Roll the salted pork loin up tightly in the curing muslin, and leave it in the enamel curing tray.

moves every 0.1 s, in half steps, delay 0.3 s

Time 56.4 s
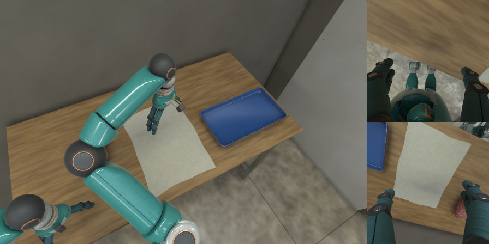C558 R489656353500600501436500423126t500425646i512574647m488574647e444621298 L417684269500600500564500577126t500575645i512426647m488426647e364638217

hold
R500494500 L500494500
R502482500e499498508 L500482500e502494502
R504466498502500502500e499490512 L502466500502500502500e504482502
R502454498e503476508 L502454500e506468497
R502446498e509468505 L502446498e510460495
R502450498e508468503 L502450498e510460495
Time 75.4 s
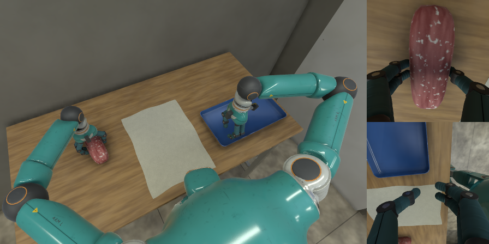C558 R550675352495600498543500410028t500477645i512522646m488522646e628623357 L408712351500600500583500556068t500545646i512460646m488460646e405642277

L498496500
L498480500
L500460500
L508436502
L516424500
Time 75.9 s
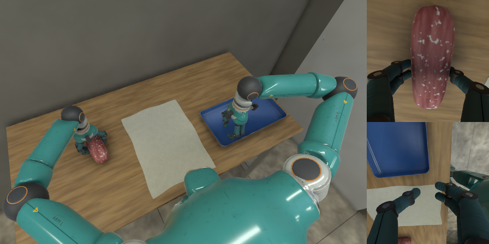C558 R550675352495600498543500410028t500477645i512522646m488522646e628623357 L408712351500600500583500556064t500544646i512463647m488463647e405641277

L524426502
L527440500e499466504
L518466500
hold
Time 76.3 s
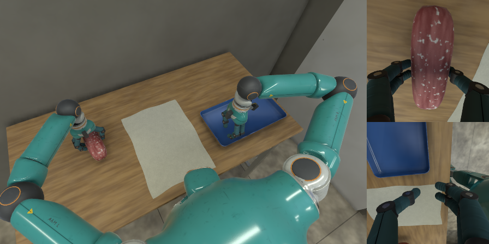C558 R550675352495600498543500410028t500477645i512522646m488522646e628622357 L409703351500600500583500556064t500543646i512463647m488462647e404636276

hold
R500500498
L504496499500498500500
R499504498 L521498499500490500500
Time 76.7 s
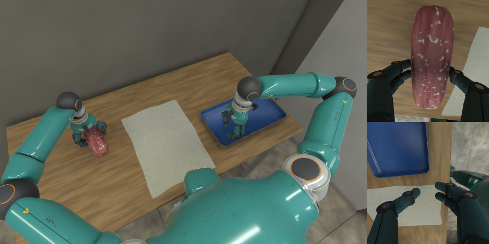C558 R550675352495600498543500410028t500477645i512522646m488522646e628623357 L413693351500600500583500556064t500543646i512463647m488462647e404632276

R495508495 L541498500500478500500
R492510492 L564500501500466500500
R490512489 L578500502500458500500
R489516487 L586502502500454500500
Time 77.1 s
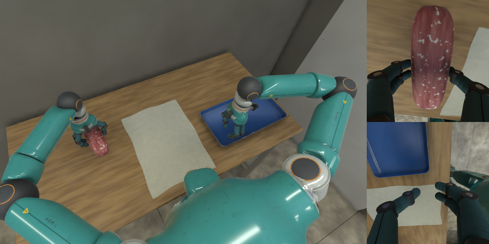C558 R550675352495600498543500410028t500477645i512522646m488522646e627623357 L414693351500600500581500558064t500543646i512463647m488462647e404632276

R487520485 L588500501500450500500
R485522484 L586500500500450500500
R482524481 L588500501500450500500
R480528479 L586500502500452500500
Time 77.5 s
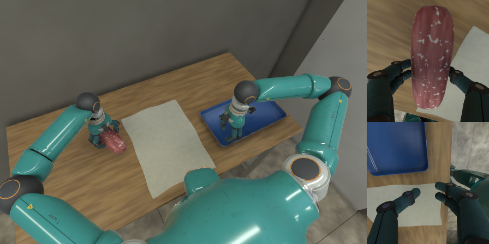C558 R547678350495600498543500410028t500477645i512522646m488522646e625625359 L430694351500600500561500579064t500543646i512463647m488462647e406632280

R478530478 L588500503500450500500
R478528478 L586500502500450500500
R479528476 L588500501500452498500
R479528476 L586500500500452498500
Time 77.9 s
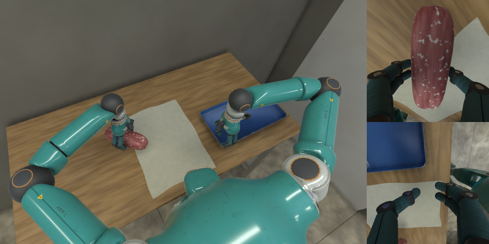C558 R544683347495600498543500410028t500477645i512522646m488522646e620629362 L446694351500600500533500594064t500543646i512463647m488462647e410634287

R478528478 L586500502500450500500
R478528480 L588500503500450500500
R482526481 L586506502500454500500
R484522482 L574532499500466500500
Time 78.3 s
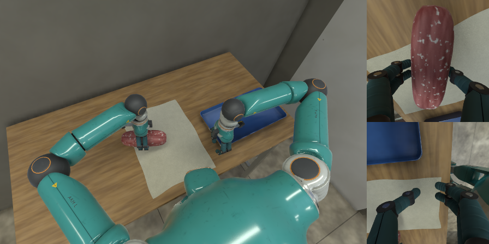C558 R539690341495600498543500410028t500477645i512522646m488522646e613634366 L468695351500600500493500600064t500543646i512463647m488462647e417635295

R487518485 L558556499500478500500
R488514489 L537560501
R490512491e483504504 L520550501
R492510492e485502503 L510536500e508516502
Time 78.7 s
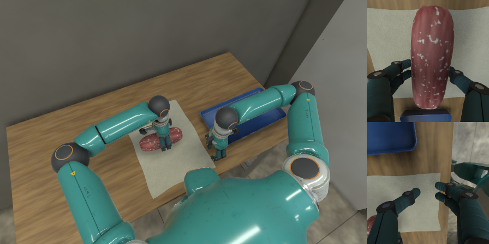C558 R535695337495600497543500410028t500477645i512522646m488522646e607639368 L486699352500600500462500592064t500543646i512463647m488462647e427638304

R493508494 L504526499e504508501
hold
R500502498 L500502498
R502500499500500498500
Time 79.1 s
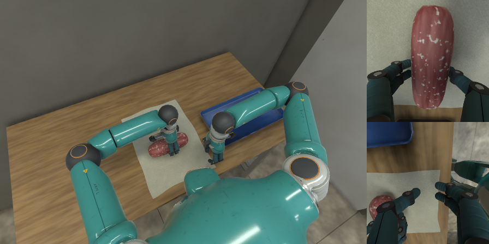C558 R533698335495600497543500410028t500477645i512522646m488522646e603641369 L491710352500600500457500590064t500543646i512463647m488462647e432645307

hold
R500498500500500500500
L500496500
hold
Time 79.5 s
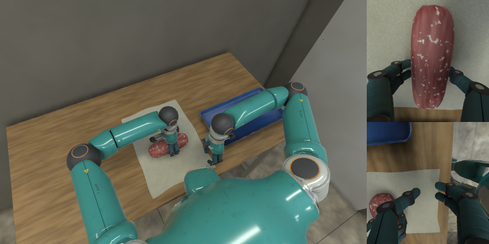C558 R532699335495600498543500410028t500477645i512522646m488522646e603641369 L491712352500600500457500590064t500543646i512463647m488463646e432645306

R500500500
hold
hold
hold
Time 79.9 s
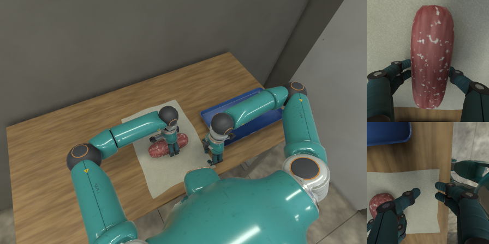C558 R532699335495600497543500410028t500477645i512522646m488522646e602641369 L491712352500600500458500591064t500543646i512463647m488462647e432645307

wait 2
Lt500484498i500513498m500513498
L500500500t500492499i500506499m500506499
Lt500501500i500499500m500499500
Lt500502500i500498500m500498500
Lt500502500i500498500m500498500
Lt500503500i500497500m500497500
L500500498t500507500i500489500m500490500
Lt500509500m500489500
Lt500506500m500492500
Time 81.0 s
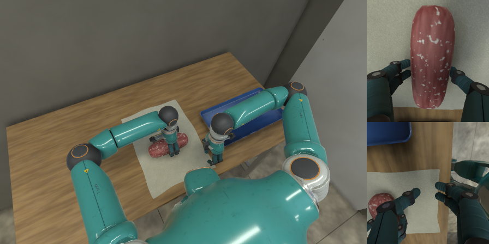C558 R532699335495600498543500410028t500477645i512522646m488522646e602641369 L491712352500600500458500591070t500547646i512460647m488460647e432645307

Lt500500499
Lt500497500
L500490500
L498476500
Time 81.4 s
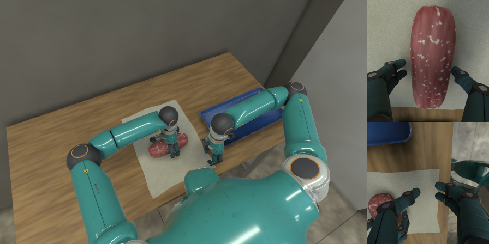C558 R532699335495600497543500410028t500477645i512522646m488522646e602641369 L491712352500600500458500591088t500555645i512450647m488450647e432645307

L498456500
L500438500
L502434500
L500438500
L500456500
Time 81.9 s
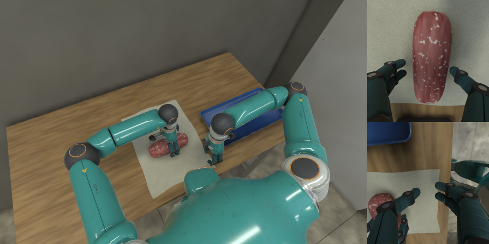C558 R532699335495600497543500410028t500477645i512522646m488522646e602641369 L491707352500600500458500591086t500552646i512450647m488449647e431642306

hold
L500498500
hold
Lt500499500i500501500m500501500
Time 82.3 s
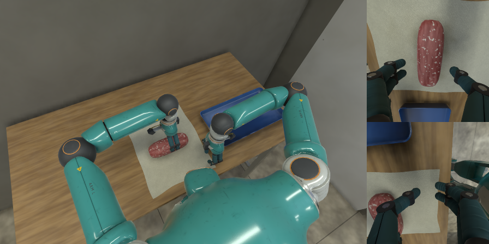C558 R532699335495600498543500410028t500477645i512522646m488522646e602641369 L491694352500600500458500591086t500552646i512449647m488449647e431635307

R498502500 L498500491t500491500i500509500m500509500
R497504497 L493502480t500488500i500512500m500512500
R495508495 L487506462500498498500i500512500m500512500
R493510494 L480510446501498496500t500494500i500512500m500512500
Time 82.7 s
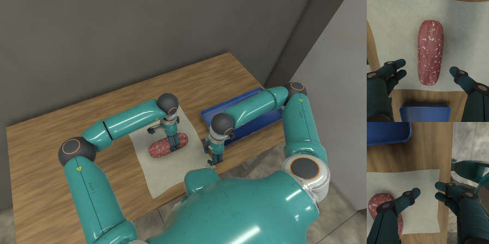C558 R532699335495600498543500410028t500477645i512522646m488522646e602641369 L491694351500600500458500591085t500551646i512450647m488450647e431635307

R492514492 L477510433501500496500t500496500i500512500m500512500
R490516489500500498500 L477510426t500491500i500512500m500512500
R490518489 L476512422501500496500t500488500i500512500m500512500
R488520489 L476512422501500496500t500488500i500505500m500505500
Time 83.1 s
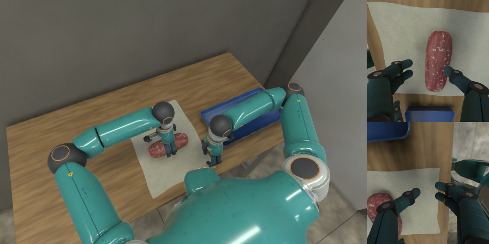C558 R531700334495600498543500410028t500477645i512522646m488522646e601643369 L488695342502600501457500590059t500540646i512465647m488464647e425636302

R488520489 L481518424t500496500i500501500
R490518489 L495528429t500495499i500505499m500505499
R492514492502500499500 L509536438t500496500i500502500m500503500
R493512494 L518542449t500494499i500504499m500504499
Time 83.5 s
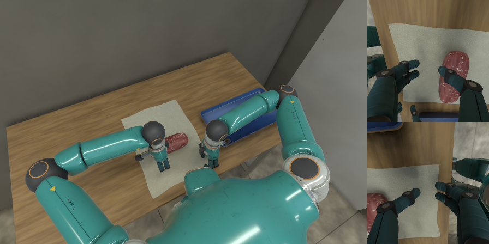C558 R529704332496600498543499410028t500477645i512522646m488522646e597646369 L483697328504600502457500590037t500529646i512476647m488476647e414637292

R493510496 L521538462t500488497i500508498m500508498
R495508495 L516526475500500502500t500499500i500500501m500499500
L510514486i500498501
R500502500 Lm500496501
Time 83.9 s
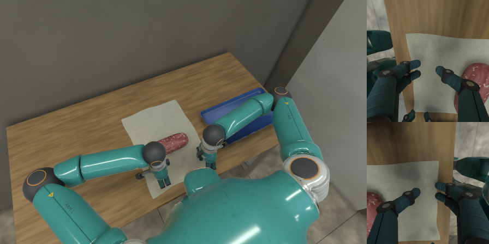C558 R527708330497600499543500410028t500477645i512522646m488522646e593649369 L485706313504600502457500590027t500523645i512479646m488479646e411643287

hold
hold
hold
R500506502 L500508500
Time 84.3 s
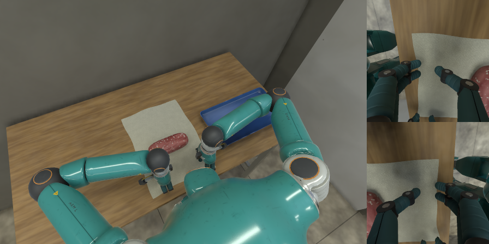C558 R526709329497600499543500410028t500477645i512522646m488522646e592650369 L487708310503600502457500590027t500522645i512479647m488479646e413646288

R497518503 L500518500
R497524505 L502524500
R496524507 L502524500
R497518505 L500520500
R500512502 L500512500
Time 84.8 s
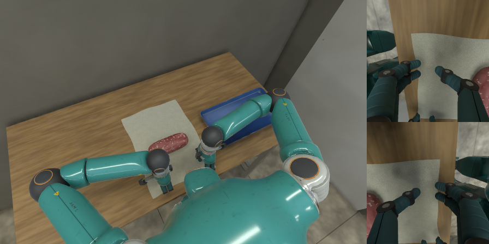C558 R526710330497600499543500410028t500477645i512522646m488522646e592651369 L487710310503600502457500590027t500522645i512478647m488479646e413647288

R500508500 L500506500
R500506498 L500504500
L500506500
L500506500
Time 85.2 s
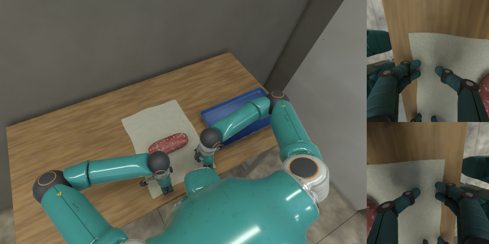C558 R525714331497600499543500410028t500477645i512522646m488522646e593654368 L487714310503600502457500590027t500522645i512478647m488479646e413650288

hold
Li500498501
Lt500501500
R500506500498500500500
Ri500501501
Rt500499501
R502506499i500500501m500499500
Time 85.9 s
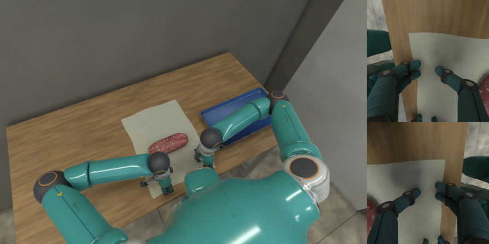C558 R525714331497600499543501410027t500477645i512522646m488522646e593654368 L487715310503600502457500590027t500523645i512479646m488479646e413650288

Rt500504500i500496500m500495500 Lt500496500i500503501m500504500
Rt500505500i500495500
Ri500495500m500495500 Lm500504500
Rt500505500i500495500m500495500 Lt500496500i500504500m500504500
Rt500504500i500496500m500495500 Lt500496500m500504500
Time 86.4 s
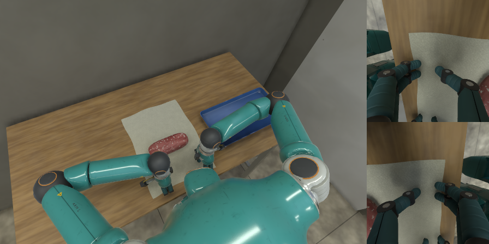C558 R525714331496600499543501410026t500477645i512521647m488521646e593654368 L487715310503600501457500590026t500522645i512479646m488479646e413650288

Rt500504500i500496500m500495500 Lt500496500i500504500m500504500
Rt500504500i500496500m500495500 Lt500496500i500503501m500504500
Rt500504500i500496500m500495500 Lt500496500i500503501m500504500
Rt500499500i500496500m500495500 Lt500496500i500503501m500504500
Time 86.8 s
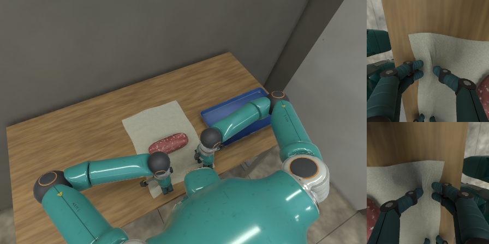C558 R525714331496600499543501410014t500483645i512515646m488514647e593654368 L487715310503600502457500590016t500518645i512484646m488485646e413650288

Ri500496500m500495500 Lt500495500i500504500m500504500
Ri500496500m500495500 L498506500t500495500i500504500m500505500
Ri500496501m500495500 Lt500495500i500504501
Ri500496501m500495500 Lt500495500i500503501m500505500
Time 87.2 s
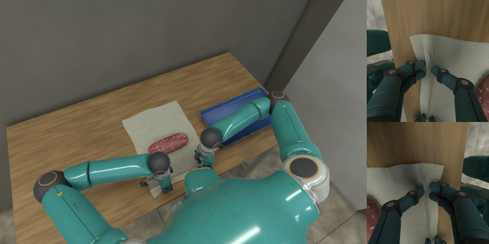C558 R525714331496600499543501410008t500484645i512510646m488509647e593654368 L487715310503600502457499590009t500514645i512488646m488489646e413650288

Ri500496501m500495500 Lt500501500i500504501m500505500
Ri500496501 L500506498498500500500i500504500m500505500
Ri500498500m500499499 Li500505500m500505500
Rt500506498i500497498m500495498 L498506500i500504500
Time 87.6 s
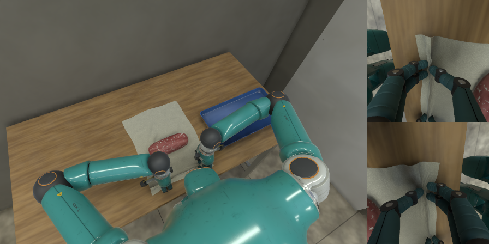C558 R525714330496600499543500410004t500483645i512506646m488504647e593654368 L487715311503600502457499590001t500511646i512492646m488493647e413650288

Rt500512496i500493496m500491496 Lt500498499i500499500m500501499
Rt500516494i500490495m500489495 Lt500492497i500503498m500505497
Ri500492496m500491495 Lt500486494i500508496m500509495
Rm500491495 Lt500484493i500510495m500511494
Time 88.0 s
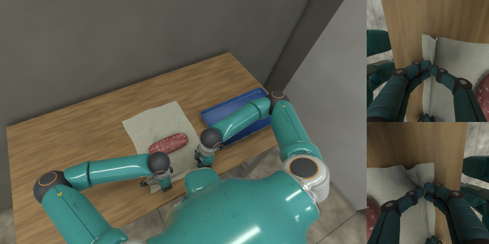C558 R525714331496600499543501410000t500485644i512501645m488499646e593654368 L487715310503600502457500590000t500513645i512498646m488499647e413650288

Rt500512495i500492496m500490495
hold
hold
hold
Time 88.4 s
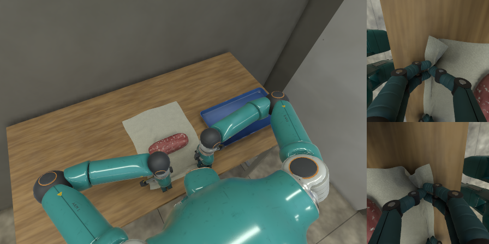C558 R525715331496600499543500410000t500489644i512499644m488498645e593654368 L487715311503600502457499590000t500510645i512498645m488499646e413650288

R494490507 L498490508
R488472516 L495472519
R481450526 L490448535
R477434536498500500500 L485432544
R472432549 L477428554
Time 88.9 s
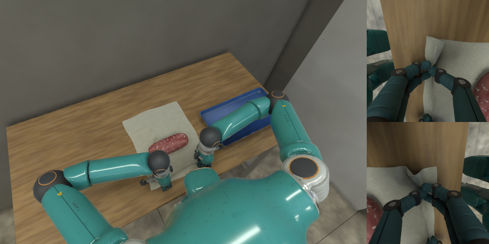C558 R525714331497600498543500410000t500490643i512497643m488497645e593653368 L487714311503600502457500590000t500510645i512498645m488499646e413650288

R469440560 L470436563
R466456572 L465454576
R462476579 L461474583
R463504577 L462504579
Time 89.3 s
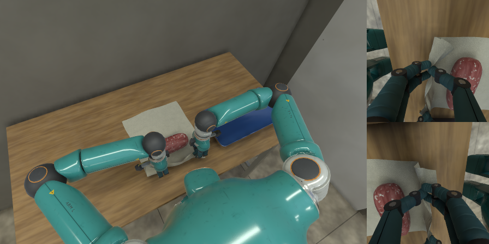C558 R519700340497600498543499410000t500491643i512496643m488497645e591645370 L483699322503600502457500590000t500510645i512498645m488499646e413641289

R467524568 L464526574
R475530552 L473534553
R484524533 L484526533
R492514515 L492516515
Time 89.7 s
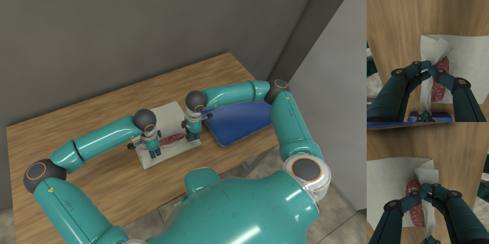C558 R512696357497600498543499410000t500491643i512496643m488497645e588641371 L475696339503600501457500590000t500510645i512498645m488499646e414637291

hold
R500502500
hold
hold
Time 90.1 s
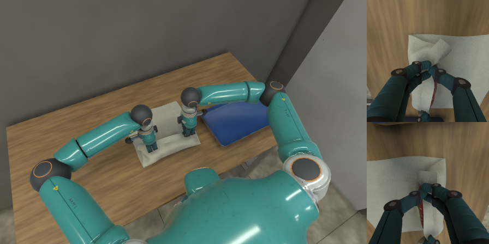C558 R509700363497600498543499410000t500491643i512496643m488497645e585643371 L472701345503600501457500590000t500510645i512498645m488499646e415640293

hold
Ri500495498m500492495 Lt500487494i500509496m500510495
Rt500502498i500504500m500502498 Lt500495497i500500499m500500498
Rt500492501i500518503m500517501 Lt500507500i500487501m500487501
Rt500486503i500524503m500522502 Lt500513501i500480501m500481501
Rt500486503m500521502 Lt500515501i500481501m500479501
Ri500512501m500513501 Lt500509501i500489501m500487501
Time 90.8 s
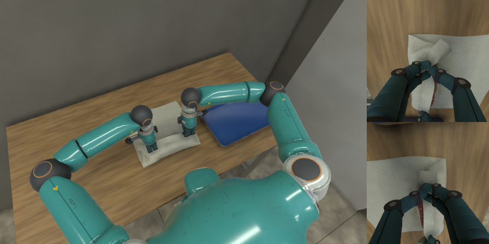C558 R509700363497600498543500410000t500491643i512497644m488498645e585643371 L472701345503600502457500590000t500510644i512498645m488499646e415640293

Lm500494500
Rt500499500 Lm500499500
R500496500 L500496502
R499482504 L499482506
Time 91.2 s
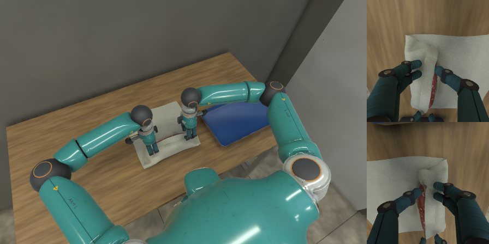C558 R509700363497600498543499410025t500478645i512520647m488519647e585643371 L472701345503600502457500590027t500523645i512479646m488479646e415640293

R495472513 L495470513
R486474532 L485472529
R478486550 L472484549
R471502571 L461498567
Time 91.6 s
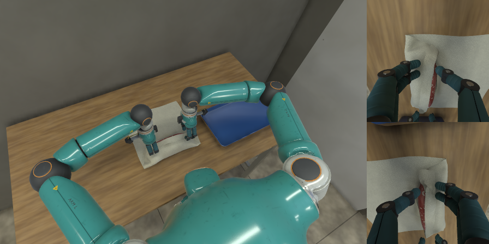C558 R509700363497600498543499410028t500477645i512522647m488522647e585643371 L472700346503600501457500590029t500524645i512478647m488478646e415639293

R468514583 L457508578
R465524586 L455520584
R463532584500500502500 L458528582
R461540583 L458536582
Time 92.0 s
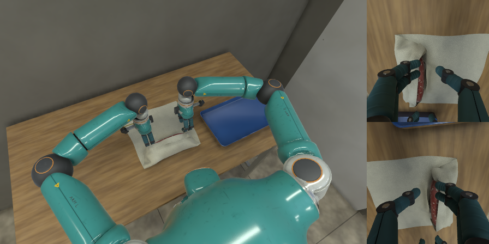C558 R505695371497600498543499410028t500477645i512522647m488522647e581641371 L467695353503600501457500590029t500524645i512478647m488478646e418637296

R462542579 L460540581
R465538570 L466538574502500500500
R469532560 L470532563
R479524546 L479524546
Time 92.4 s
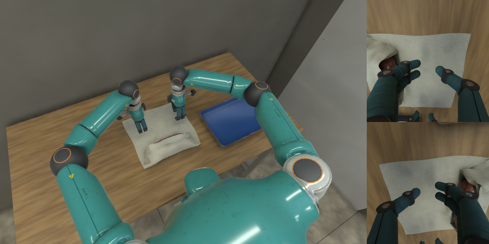C558 R497702392497600497543498410028t500477645i512522647m488522647e569643369 L457701373503600501457501590029t500524645i512478647m488478646e427640303

R485516529 L487516530
R492508515 L494508515
hold
hold
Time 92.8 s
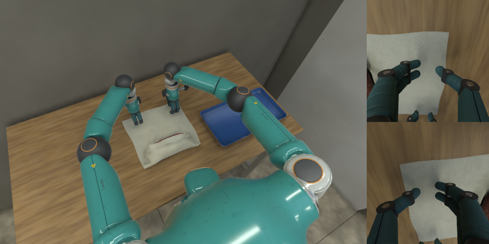C558 R490709405498600497543498410028t500477645i512522647m488522647e554645365 L451708386504600501457501590029t500524645i512478647m488478646e440643312

hold
R500504502 L500504500
R496514507 L500514502
R493524513 L499524504
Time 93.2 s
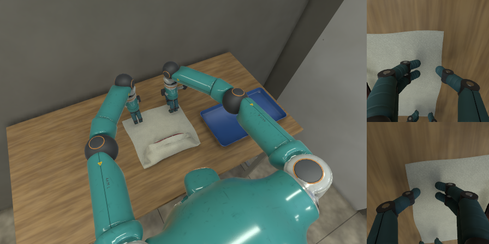C558 R489709407497600498543499410028t500477645i512522647m488522647e551645363 L450709388503600501457500590029t500524645i512478647m488478646e444643313

R490528516 L497526503
R492522515 L497522503
R497518505 L500516502
R500514502 L501512502
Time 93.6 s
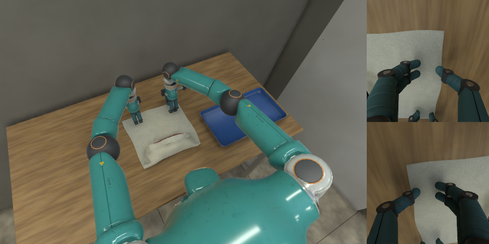C558 R489712408497600497543499410028t500477645i512522647m488522647e547646361 L450712389503600501457500590029t500524645i512478647m488478646e445644314

R500512502500500500500t500496502 L501510504
R500510502t500495502 L499510504t500499500
R500508502 L499508504
Rt500494503 L499506504
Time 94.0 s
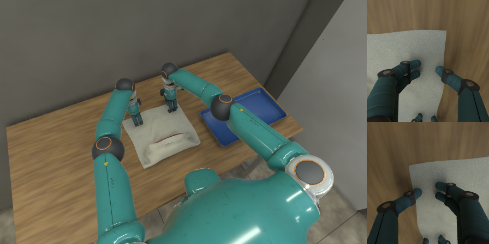C558 R488713410497600498543499410025t500480644i512522646m488522647e539646357 L450715389503600501457500590029t500524645i512478646m488478646e448646314

R500506502t500493503
L500504502
Rt500492503
Rt500492502
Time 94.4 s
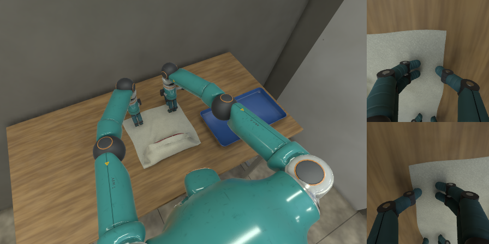C558 R488713410497600498543500410025t500480644i512522646m488522647e540646357 L450715389503600501457500590028t500523645i512478646m488478646e448646314

Rt500492502
Rt500492502
Rt500492502 Li500500501
Lt500501501
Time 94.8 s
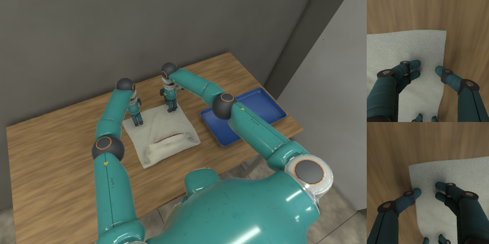C558 R488713410497600499543500410027t500478645i512522647m488522647e541646358 L450715389503600501457500590028t500523645i512478646m488478646e447646314

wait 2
Rt500503501i500495500m500495500 Lt500495500i500505500m500505500
Rt500505500 Lt500494500
Rt500505500i500495500m500495500 Lt500494500i500505500m500505500
Rt500506500i500495500m500494500 Lt500494500i500505500m500505500
Rt500505500i500495500m500495500 Lt500495500m500505500
Rt500505500i500495500m500494500 Lt500495500i500504500m500505500
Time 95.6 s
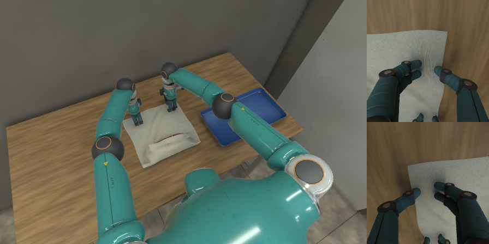C558 R487713411497600499543500410024t500478646i512519647m488519647e541646358 L450715389503600502457500590022t500520646i512481646m488481647e447646314

Rt500505500i500495500m500494500 Lt500495500i500504500m500505500
Rt500505500i500495500m500494500 Lt500495500i500504500m500505500
Rt500504500i500495500m500494500 Lt500495500i500504500m500505500
Rt500504501i500495500m500494500 Lt500495500i500504500m500505500
